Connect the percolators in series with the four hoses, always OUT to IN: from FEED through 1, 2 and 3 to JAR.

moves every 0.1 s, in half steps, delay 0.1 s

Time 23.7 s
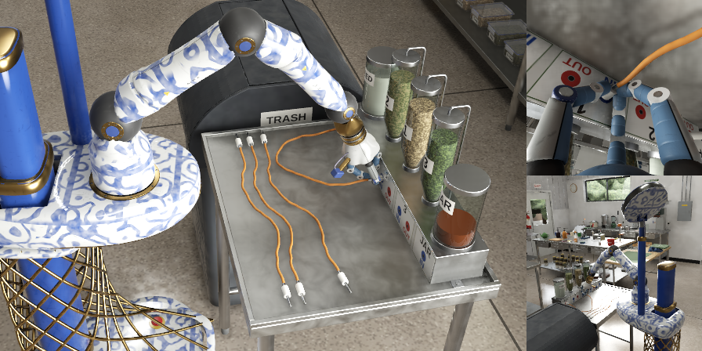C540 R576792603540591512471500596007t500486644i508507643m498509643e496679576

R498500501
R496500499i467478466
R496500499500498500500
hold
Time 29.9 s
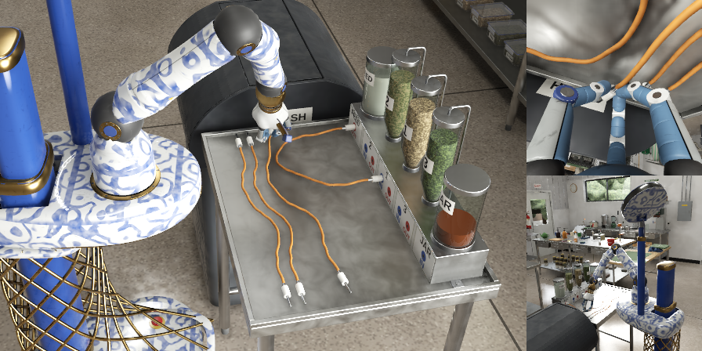C540 R512792648502591542400500505007t500486645i506508643m496510642e493675571

R543486474500538500500
R544494471500538500500t500525485i477483480m520481481
R547496473500538500500
R547496473500538500500
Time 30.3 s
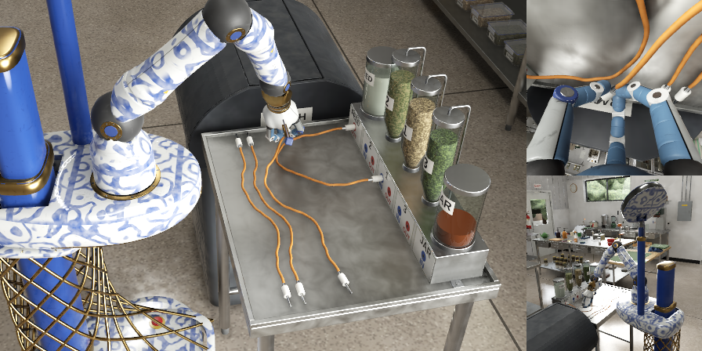C540 R522790642514591540406500533007t500486645i506507643m496510642e488670573

R545496473500538500500
R545498473500540500500
R547498473498540499500
R547500475498538499500
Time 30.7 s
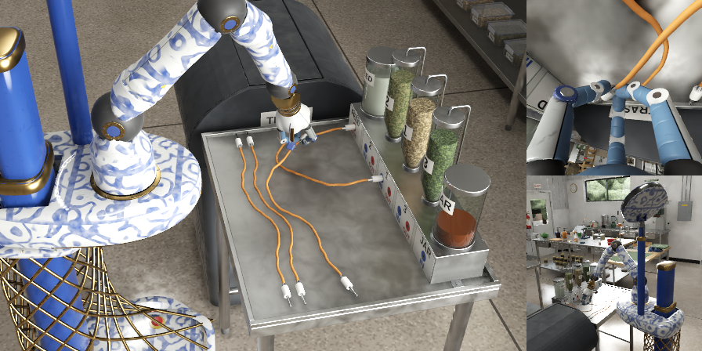C540 R533789636524591535419499559007t500486645i506507643m496510642e485667577

R548502479499538498500t500529481i474481475m523479476
R548504479500538500500t500528482i474481476m523479477
R549506483500538500500m523479476
R552510484498538501500t500531478i471479470m526477471
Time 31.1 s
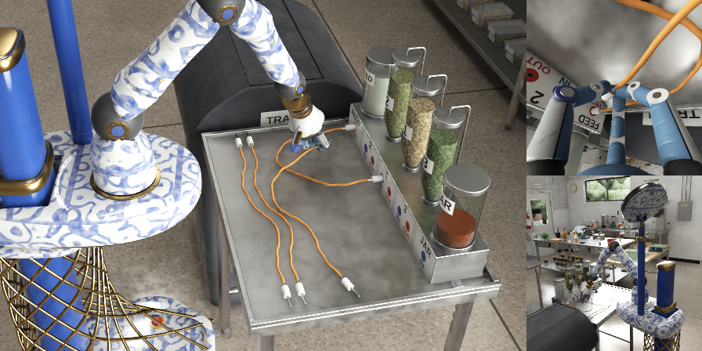C540 R543789631533590527439499579007t500486645i506507643m496510642e484667585

R551512488498538499500t500534475i468478466m529475467
R548514493499536498500
R538512496499530498500
R526510497498522501500
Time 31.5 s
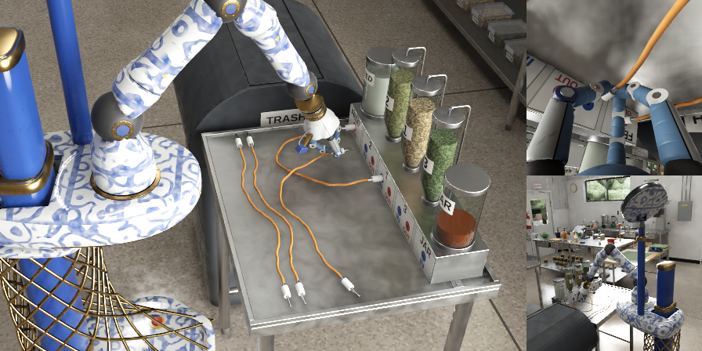C540 R554792629539590517462499593006t500486645i506507643m496510642e484671595

R512506499t500532477i470479469m527476470
R504500499499502498500t500527482i475482477m522479477
Rt500525485i478483481m520481481
Ri478483480
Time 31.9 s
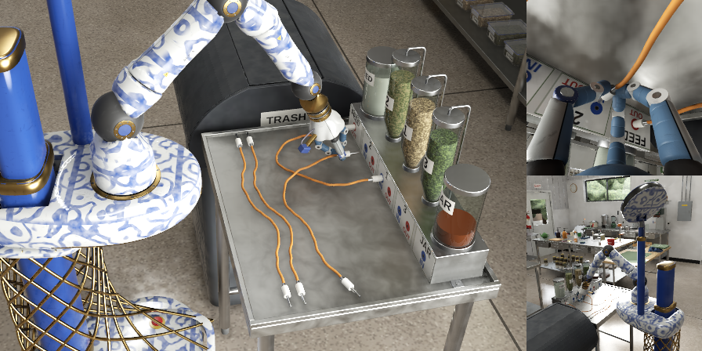C540 R557793629541590513469500595007t500486645i506507643m496510642e485673600

R501500502
R506496509i477483480
R515492517499502498500
R519494516
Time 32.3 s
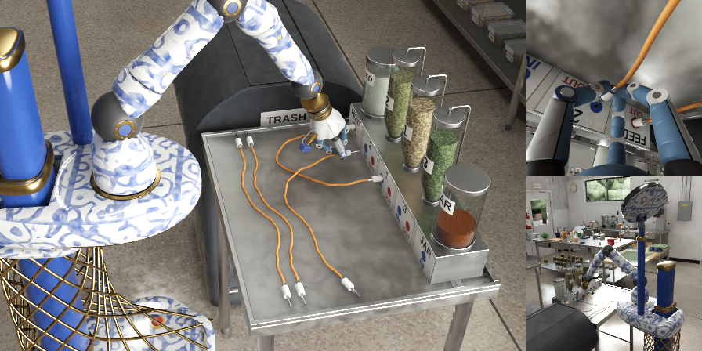C540 R558792630541590513469500595007t500486646i506507643m496510643e485673600

R517498508
R519498503
R522498504
R524500506
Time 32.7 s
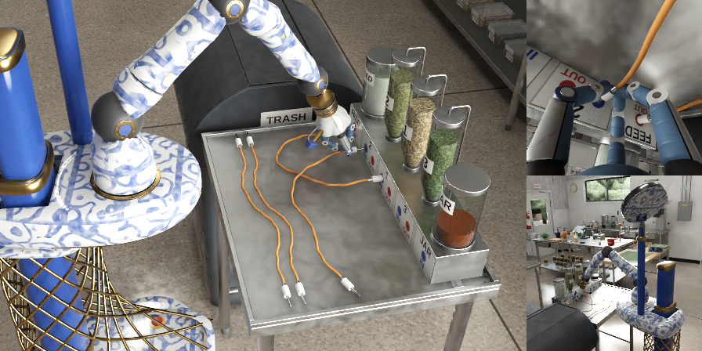C540 R562792632542590513470500595007t500486646i506507643m496510643e486675602

R524500506t500526484
R529498509t500527482i475482477m521480478
R536500509t500530480i472480473m525478474
R536498509t500533476i469478467m527476469
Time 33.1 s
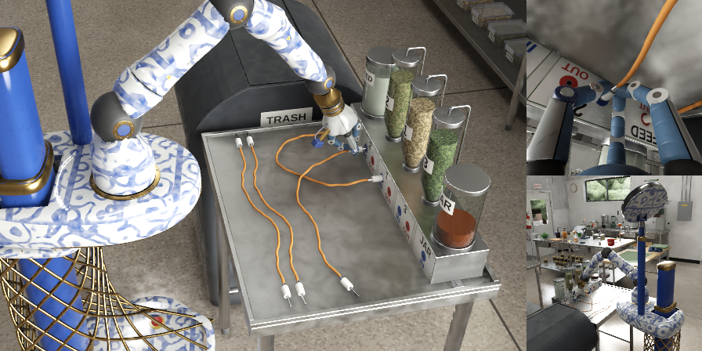C540 R566792633541591512470501595007t500486645i507507643m497510642e488677601

R540500510t500534475i467478465m528476467
R538502510
R522500506
hold
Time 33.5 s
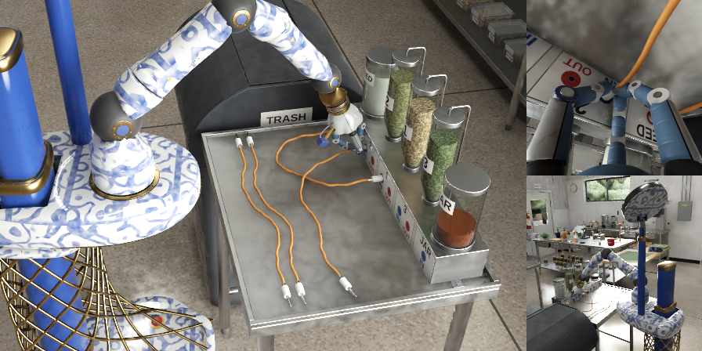C540 R569792633540591512470501596007t500487645i507508643m498510642e490679601

hold
R511500503
R501500502
R496500501501498498500
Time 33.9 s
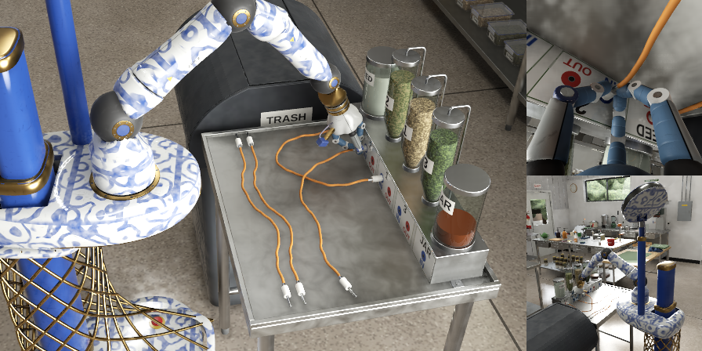C540 R568792633541590512470500596007t500487645i507508643m497510642e490679601

R494500500m528475467
hold
hold
R498500501t500533476i468478466m529476467
Rt500525484i476482478m521481478
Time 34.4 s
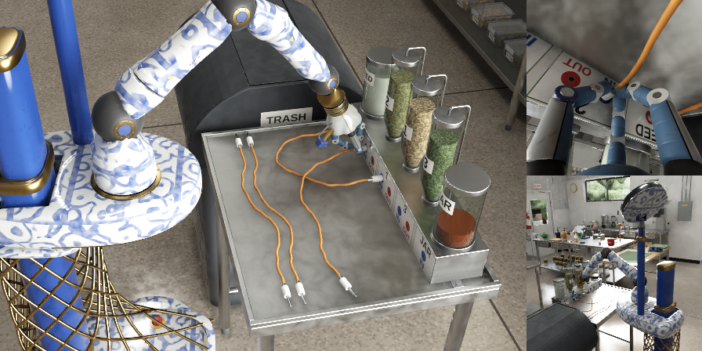C540 R568792633542590513470500595006t500487645i506508643m497510643e489678601

Rt500507496i495493496m503491495
Rt500493501i511503503m487501503
R494500500t500491502i514504504m485502504
R489496497t500494502i514503504m490502504
R486488495t500494501i514504503m490502502
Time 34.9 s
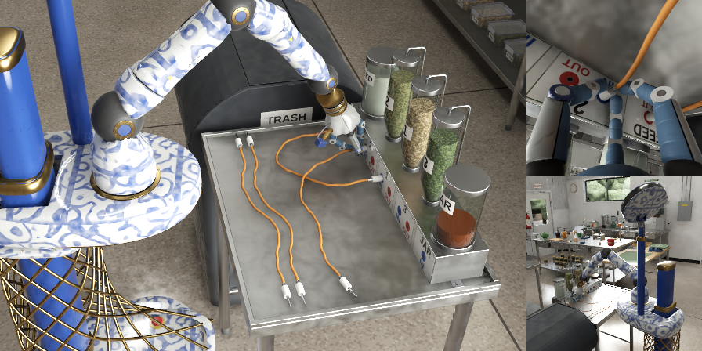C540 R567792633542590513470500595021t500480646i515510645m486510645e489678601

R482480495t500497500i505502501m495501501
R471464493500504500500t500496500i503502500m494502500
R459450486500512500500i500501499
R455452463498522501500m498501500
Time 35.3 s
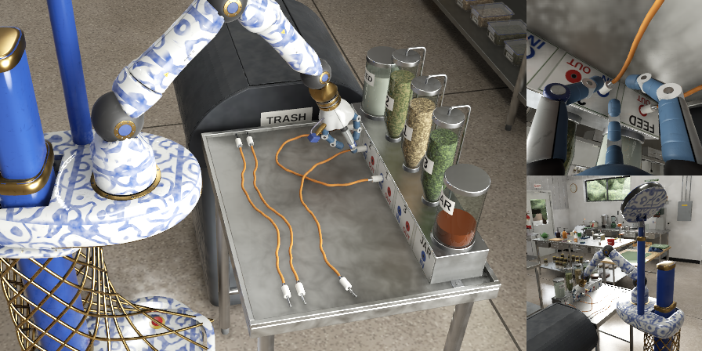C540 R562786632542590512472500596034t500475647i523512647m479512647e485673600

R461462434499532502500
R476482411501538502500
R489498399500540500500
R496506393498540501500
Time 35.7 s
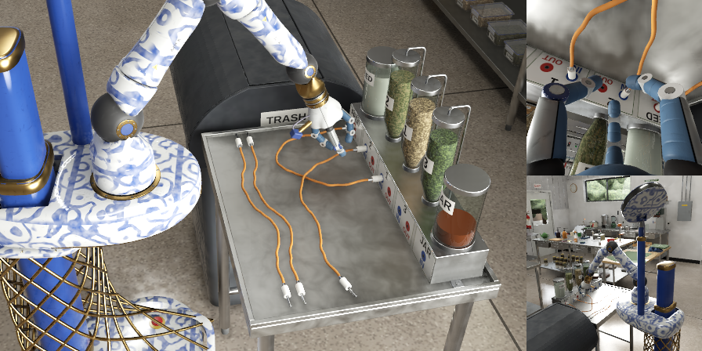C540 R555779616544590503495499600036t500474647i523513646m478513647e474664600

R498506393498540501500e498500501
R498504393498540501500e502502499
R498504393498538501500e507502494
R498506393498538501500
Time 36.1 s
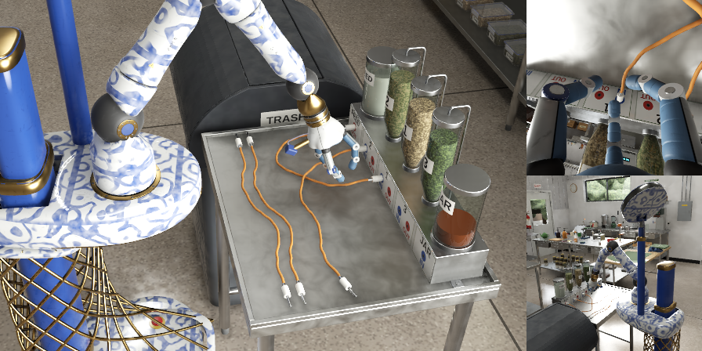C540 R555780593542590489525500597036t500474647i523513646m478513647e474663599

R498506393500540500500
R496506395500538500500
R497506395498538501500
R498506393498538501500
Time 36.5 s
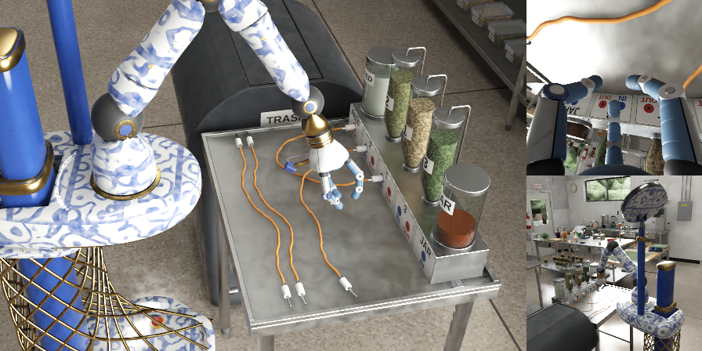C540 R554782569537590478551499586036t500474647i523513646m478513647e477664595

R498506393498540501500
R498506393500540500500
R498506395500538500500
R499510397500538500500
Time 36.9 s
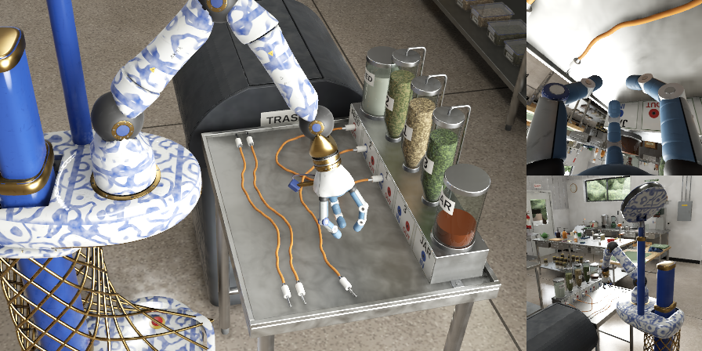C540 R554783545529590468574500567036t500474647i523513646m478513647e483668590

R498516401498536501500
R498522422498528501500
R499524449500520500500
R498514476500512500500
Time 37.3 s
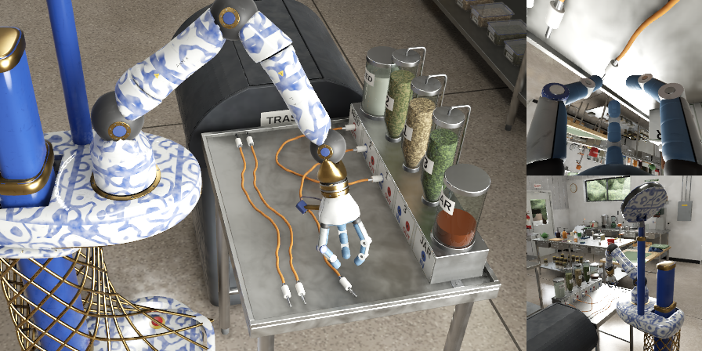C540 R553787526520590462588500548036t500474647i523513646m478513647e491674583

R500504492
hold
hold
R499518502499498498500
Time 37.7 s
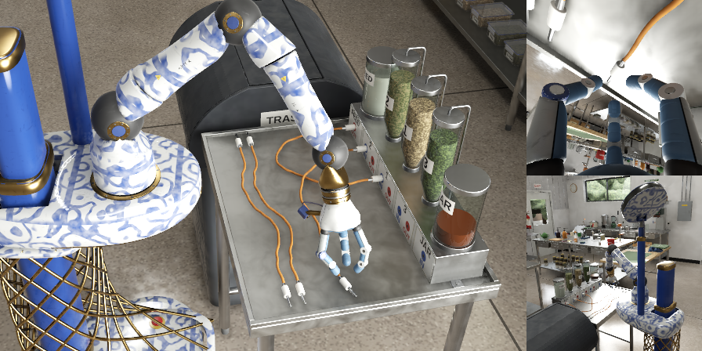C540 R553788524519590462590500544036t500474647i523513646m478513647e493676582

R499536504499496498500
R499542502
R499536502498498501500t500504499i498499500m502499500
R499526502500498500500t500506499i496498500m504497500
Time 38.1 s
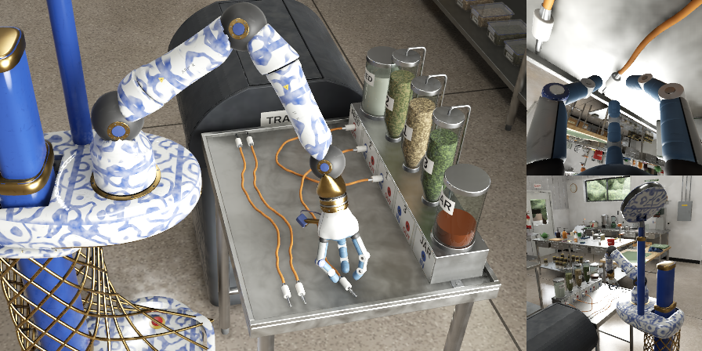C540 R553796525520590461589500546036t500474647i523513646m478513647e495679581

R499516502500498500500t500506500
R498512499t500505500i497498501m504497500
R499512498t500504500i499498501m504498500
R499514498t500505500i500498502m505498500
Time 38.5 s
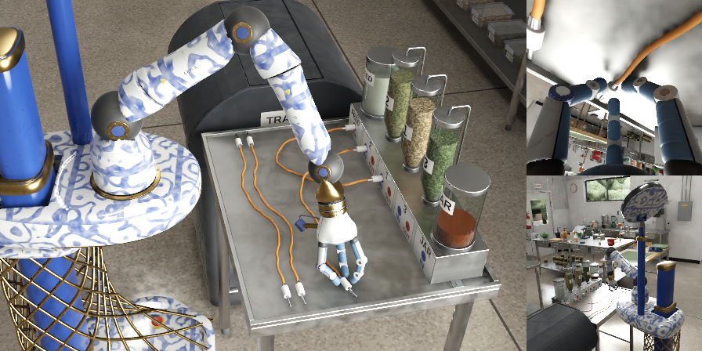C540 R553799525521590462588500547022t500481647i514510644m482510647e497681582

R499514496t500505500i501499502m505498500
R499512496t500499500i502499503m505497500
Rt500507497i497496499m510494495
Rt500521488i481486486m526483481
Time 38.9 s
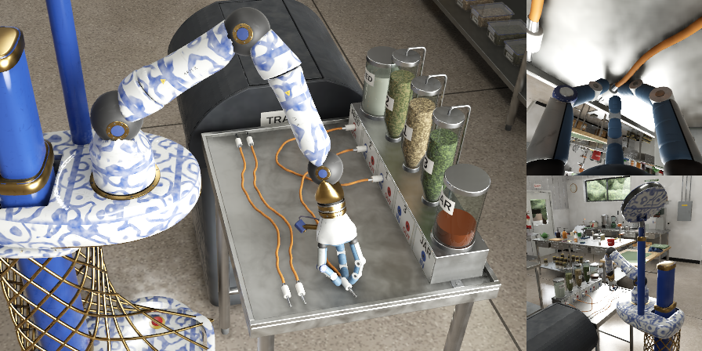C540 R553799525521590461588500547015t500483646i510508644m486509647e497682582

Rt500533478i469480470m537477464
Rt500535475i467478465m536476461
Ri469479467m531476465
R502506501
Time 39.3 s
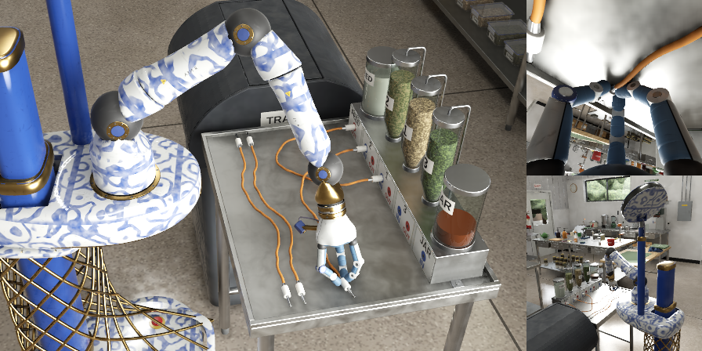C540 R552800525520590461588501547006t500486645i506506642m497509643e498682582

R504486505502496499500
R506464513502490499500
R506448521499480498500t500532478i471480471m527476469
R505446532499470498500t500527484i476483479m523479477
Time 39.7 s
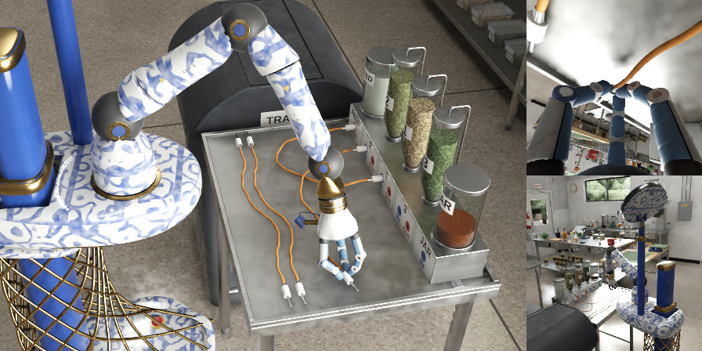C540 R553795527522590463586500552006t500486645i506507642m497510643e495679581

R506456544500464500500t500525486i478485482m520481480
R504470553500462500500t500526484i476483479m522480478
R504482561500462500500t500530480i473481474m525478472
R503492564502462499500t500527483i476483479m522479477
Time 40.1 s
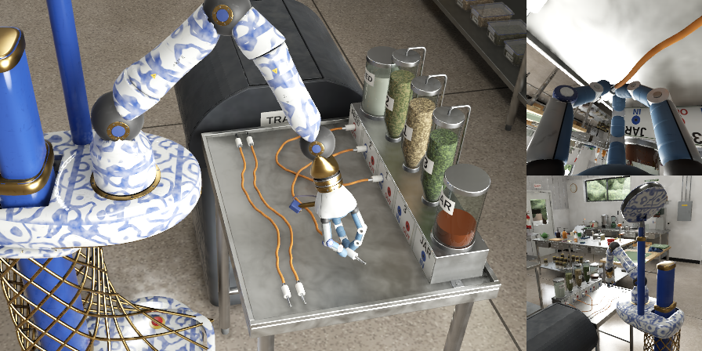C540 R554787537532590469569500573006t500486645i506507642m497510643e487670581

R503496564502462499500m522480478
R503496564500462500500t500525485i478484481m521480480
R503496565500462500500
R501498566502464501500
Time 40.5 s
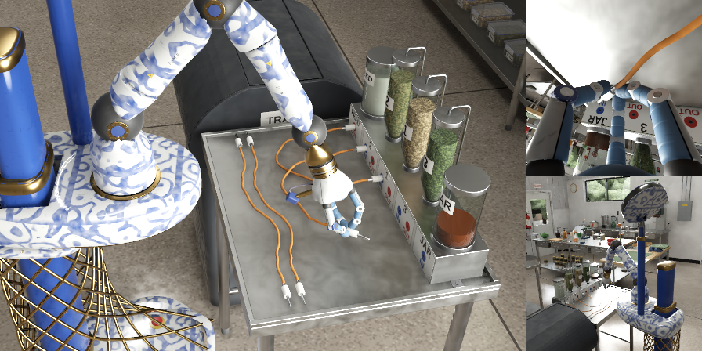C540 R555786552539590479546500589007t500486645i506507642m497510643e483666580

R505498563502464499500
R505498563500462500500t500527483i476483479m522479477
R509502564500462500500t500525485i478484481m521480479
R515506562502462499500
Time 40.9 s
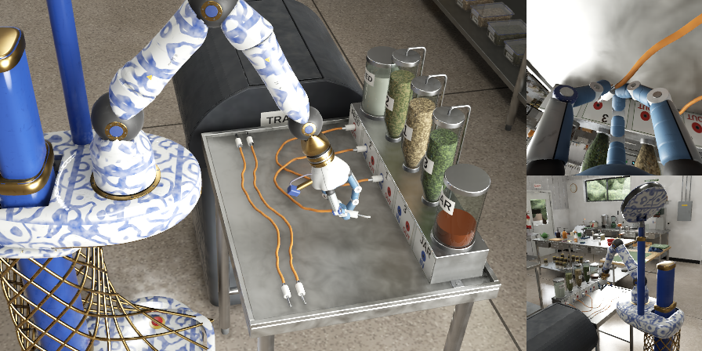C540 R556785566543590491519501598006t500486645i506507642m497510643e481664577

R522512558502464499500t500527483i476483479m522479477
R525518555502464499500t500525485i478484481m521480480
R532522549502462499500
R534524543502464499500t500529481i474482476m524479474
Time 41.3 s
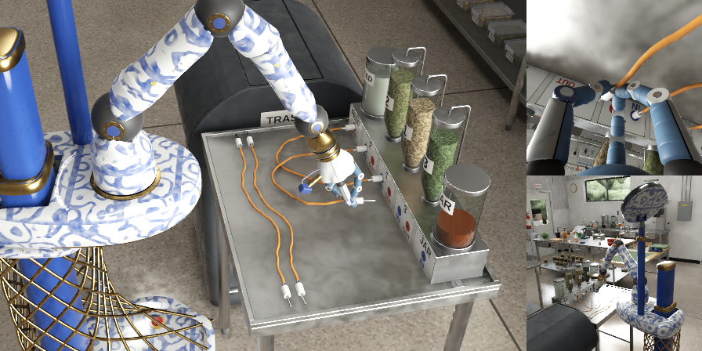C540 R561789579544590503491500600006t500486645i507507642m497510643e484666573

R529522531502472499500t500532478i471480471m527477469
R520518521500480500500t500534475i469479467m530475465
R511508509500490500500t500532477i470480470m528476468
Rt500527483i475483478m523479476
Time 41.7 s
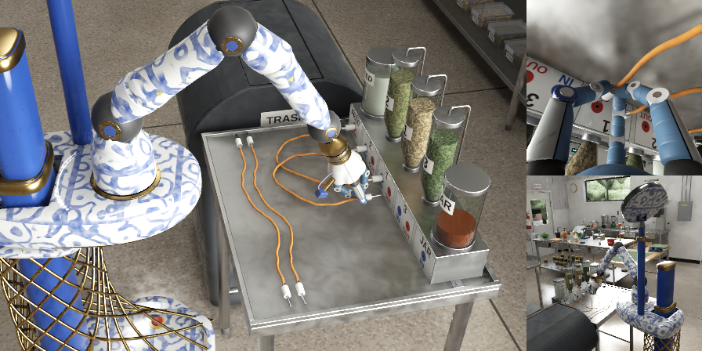C540 R567793586542590512473501596006t500486645i506507642m497510643e490673566

R499500498502500499500t500525485i478484481m520480479
hold
R500500500
R501500502
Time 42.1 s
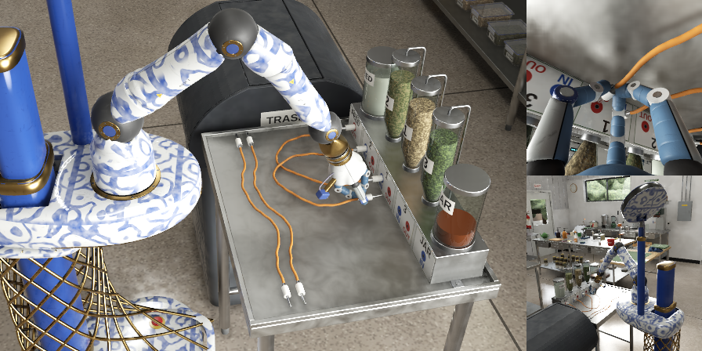C540 R567793585542590512472500596007t500486645i507507642m497510643e491674565

R508496506499502502500
R518492512497506505500m521480479e506504523
R520494511e508506521
R519496507e507508511
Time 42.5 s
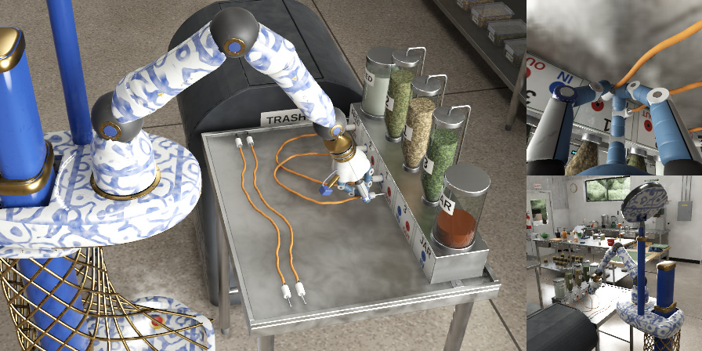C540 R569792587541591510475500597006t500486645i507507642m497510643e491674567

R519498503e507510504
R520498505e509510502
R522500506e511512501
R524500506e513514501
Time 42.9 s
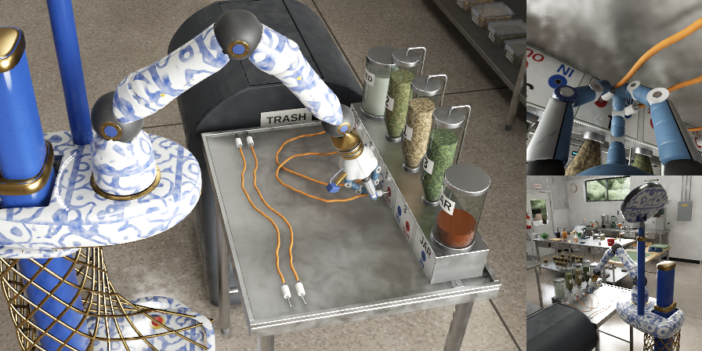C540 R573792588540591510475500597007t500486645i507507643m497510643e493676568

R529498507t500527483i475483478m522479477e513516503
R531500508t500530480i472481474m525478472e513518503
R536500509t500533477i469479469m527476468e513518503
R538502508t500534475i467479466m529475465e515520502
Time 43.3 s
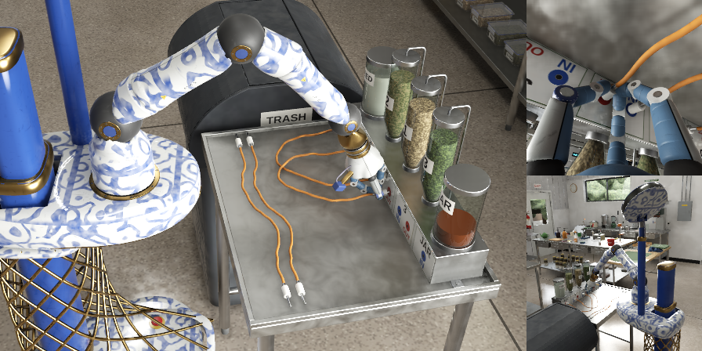C540 R577792589540591510475500597007t500486645i508507643m498510643e495678568

R526500505e511512501
Re506508500
Rm528475466
hold
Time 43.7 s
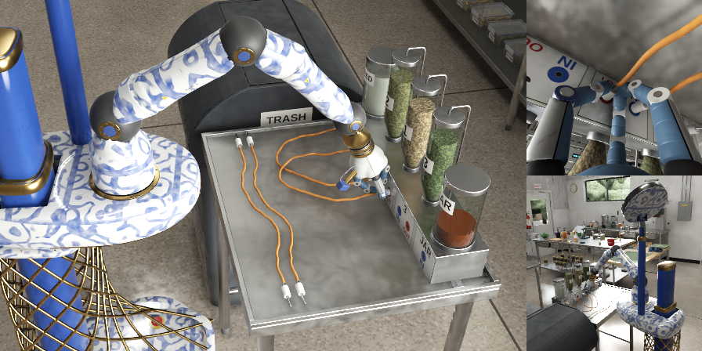C540 R579792589539591510475500597007t500487645i508507643m499510642e496680569

hold
R513500503
R502500501
R498500501
R496500499
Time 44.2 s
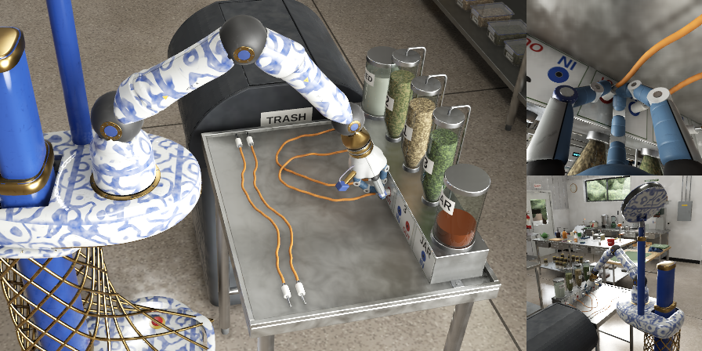C540 R578792589540591510475500597006t500487645i507507643m498510643e496679569

Rm529475465
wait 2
Rt500530479i471480472m528479470
R500500500t500517490i485488488m514488487
Rt500499499i504500501m494500500
R498500501t500492502i512504504m486505504
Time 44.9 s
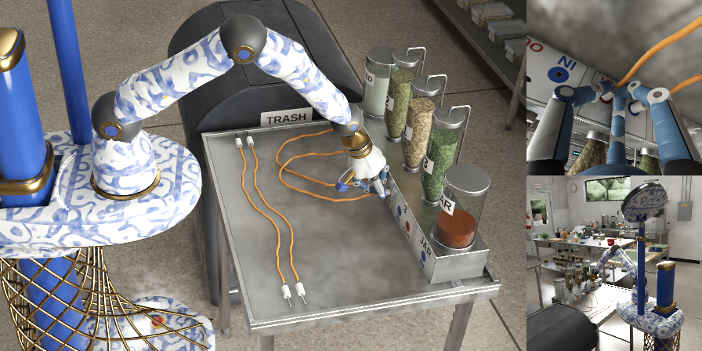C540 R578792589541591510475500597007t500486645i507507643m497510643e495679568

R494498500t500491502i514504505m487504504
R491496496501500502500i514504504m488500503
R489488497i507503502m491501502
R482480496i502501500m492499501
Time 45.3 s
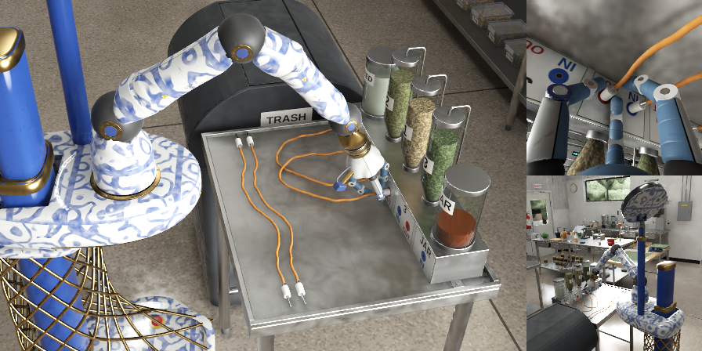C540 R577791589540591510475500597028t500477647i520511647m484512646e495678568

R472468495500504500500t500497499i501501499m493501500
R464458491500510500500t500497500m496501500
R459456486500522500500t500498500m499501500
R455460479500532500500i501501500
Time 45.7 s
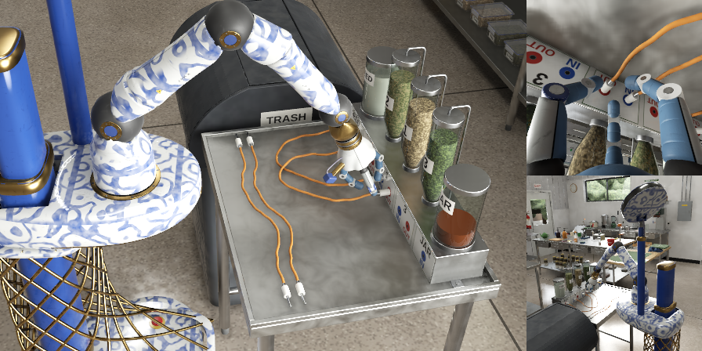C540 R570784587541591508480500598035t500474647i522512646m477513647e489671568

R458474466498536501500
R462490452499538502500
R466502445501538502500
R467504440500538500500
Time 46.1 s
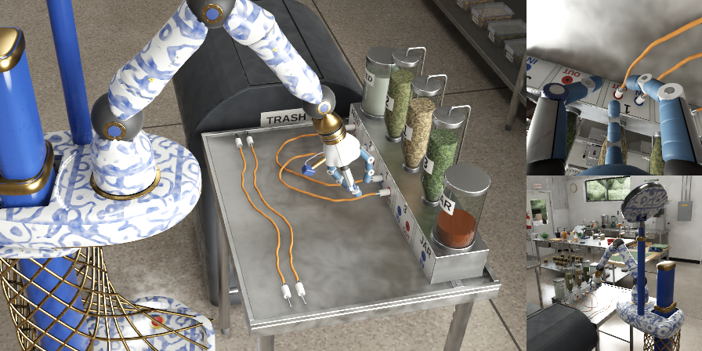C540 R562779579542591497507500600036t500474647i522513646m477513647e480663576

R468504442498536501500
R468506442498536501500
R468506442499538502500
R468504442499538502500
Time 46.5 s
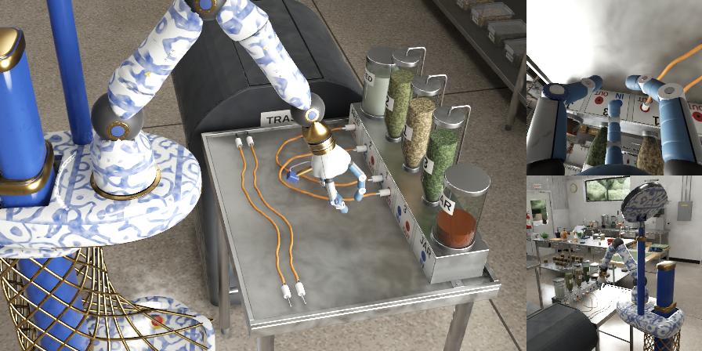C540 R554781566540591486534499594036t500474647i522513646m477513647e478661580

R468504442498538501500
R470506442498538501500
R468506442498538501500
R468506442498536501500
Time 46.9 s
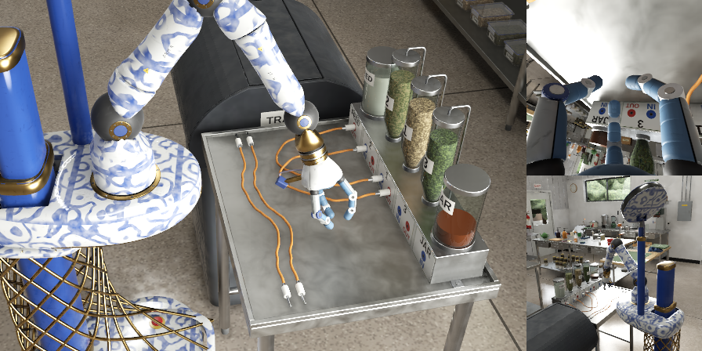C540 R548782553534591475559500581036t500474647i522513646m477513647e477662584

R468504442500536500500
R470504442500538500500
R470506442498538501500
R470506442498538501500
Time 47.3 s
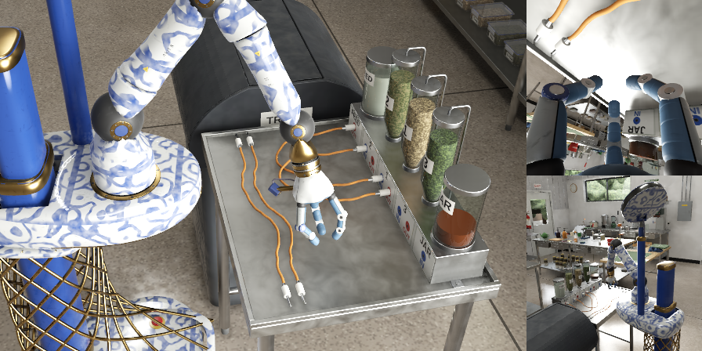C540 R541783540526591467579499561036t500474647i522513646m477513647e478663585

R470506442498536501500
R470508442501536502500
R468514444501536502500e524520498
R472520450498536501500e529526500
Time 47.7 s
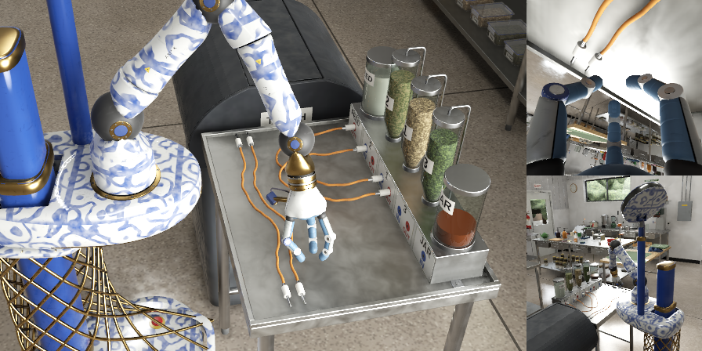C540 R534784527515591462593500537036t500474647i522513646m477513647e482665584

R479520462498528501500e524522498
R486516473500520500500
R492510486500510500500
hold
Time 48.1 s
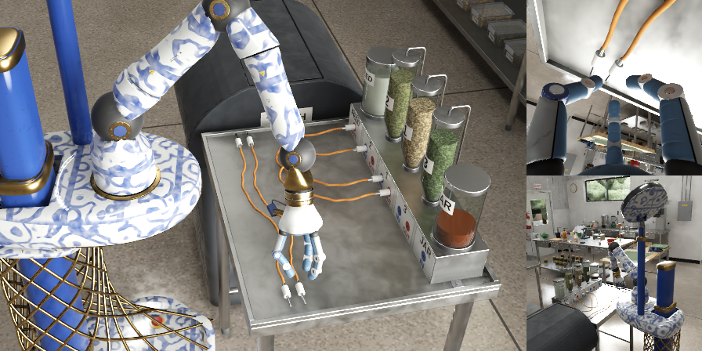C540 R529788519508591459598500519036t500474647i522513646m477513647e487670583

hold
hold
R485512500500496500500
R471526500499494498500
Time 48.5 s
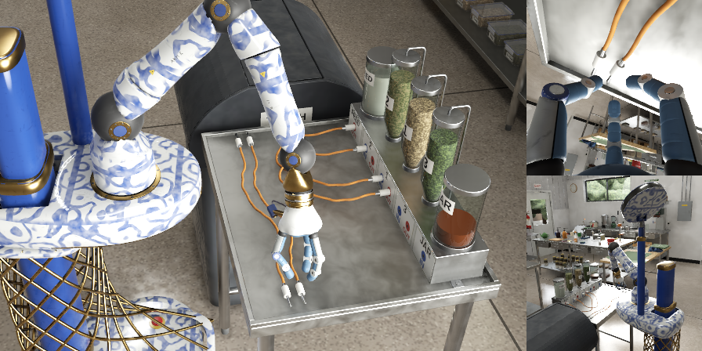C540 R529789519508591459598500519036t500474647i522513646m477513647e487670583

R473534499499494498500
R485534500
R502528501
R513516503
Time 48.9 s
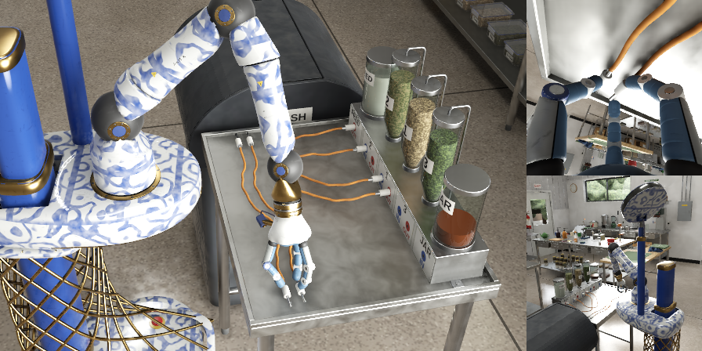C540 R525796519510591459597500522035t500474647i521512646m477513647e489672581

R515502502
R519490501i505503503
R521474502
R519460503500502500500i504503502
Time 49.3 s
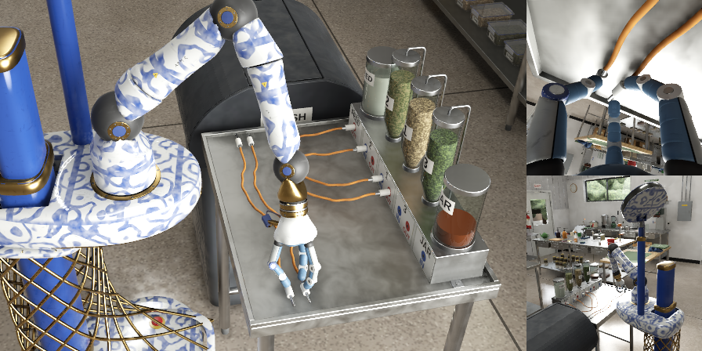C540 R528795520510591459597500522035t500474647i522512646m477513647e490673582

R522462506500504500500i501501501
R527472507501504502500i499500500
R518484504i499499499
R506494500
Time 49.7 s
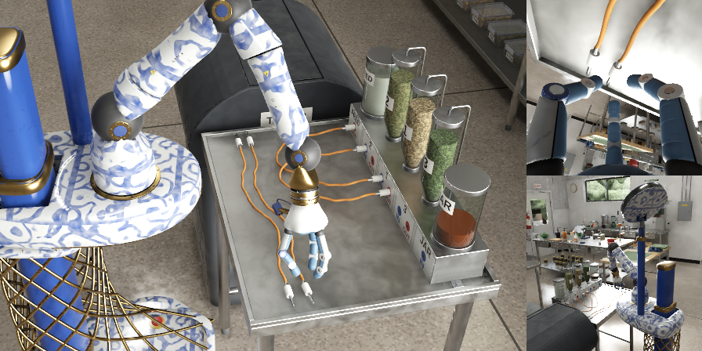C540 R533788521508591459598500520037t500474647i523514648m477513647e488671584

hold
hold
R496520499499492498500
R491538496499484498500
